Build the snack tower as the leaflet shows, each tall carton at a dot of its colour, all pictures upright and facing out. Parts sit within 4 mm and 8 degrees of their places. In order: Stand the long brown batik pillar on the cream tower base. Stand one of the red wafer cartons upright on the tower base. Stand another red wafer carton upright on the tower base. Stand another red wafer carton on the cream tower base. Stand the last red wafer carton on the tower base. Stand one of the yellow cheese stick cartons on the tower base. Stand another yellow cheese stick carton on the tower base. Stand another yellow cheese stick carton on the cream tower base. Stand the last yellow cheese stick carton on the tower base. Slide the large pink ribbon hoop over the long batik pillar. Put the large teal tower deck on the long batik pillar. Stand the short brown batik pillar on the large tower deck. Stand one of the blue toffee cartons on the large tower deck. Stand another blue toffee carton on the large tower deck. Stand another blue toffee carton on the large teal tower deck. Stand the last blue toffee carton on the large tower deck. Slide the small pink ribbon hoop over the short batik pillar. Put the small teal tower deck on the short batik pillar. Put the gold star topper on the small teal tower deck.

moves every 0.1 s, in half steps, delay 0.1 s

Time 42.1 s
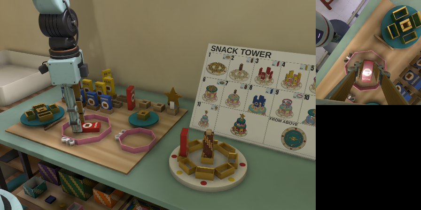C527 R428628474501600500498500600039e416434433

hold
R500502500500500500511
hold
hold
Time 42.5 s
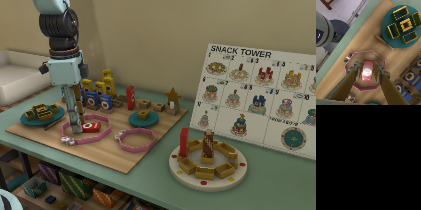C527 R428629474500600500498500600042e417434433

hold
R500498500
R500486500
R500474500
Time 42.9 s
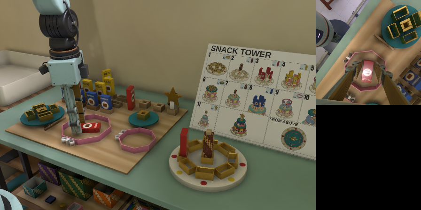C527 R428629474500600500498500600050e417434433

R504464498501500506500
R508466499499500514500
R514474499498502524500
R514484501499500530500
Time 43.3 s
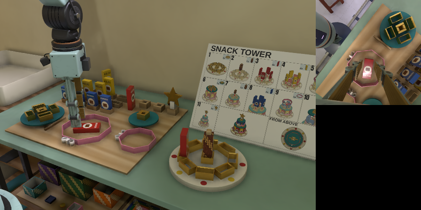C527 R429622474495600500498500600050e417431426

R517488501499500536500
R520492501499500538500
R522496502500500541500
R520498501498500543500
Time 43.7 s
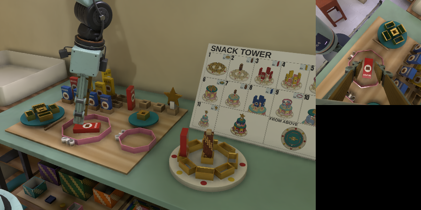C527 R433619474471596500498500600050e430433426

R520498501498500543500
R522500502500500541497
R523500501500500541500
R521502499498502543500
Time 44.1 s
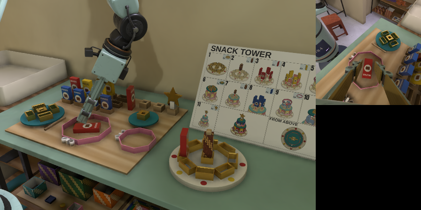C527 R437618474446584499498500600047e448441431

R521504499498500543500
R520506498498500543500
R521510499498500543500
R520512498500500541500
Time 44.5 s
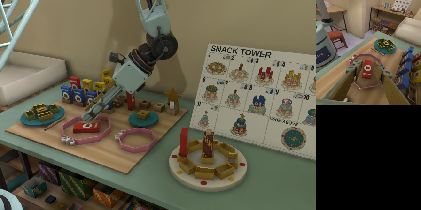C527 R441619474424566499498500600047e468454438

R516518500500502531500
R507520498499502520500
R501516498
hold
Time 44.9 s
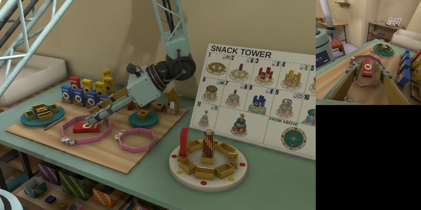C527 R444622474413550499499500600047e484469443

hold
hold
R500508500
R502516501
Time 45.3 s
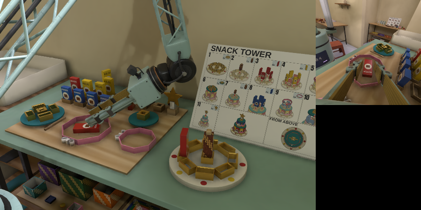C527 R444623474413550499499500600047e485471444

R502526501
R502530501500498500496
R502528501
R500518500
